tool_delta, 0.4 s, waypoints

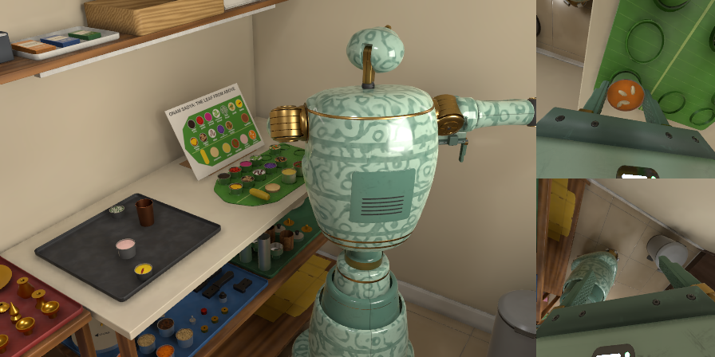R 647 902 1790, 0 100 0, 100 0 8, 110. L 197 954 1986, 0 100 -1, -88 0 48, 56. Base. Camera 994, -1 47 88, 100 3 0

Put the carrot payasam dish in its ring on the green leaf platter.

R500500500 L501499504500500500514 B500500500
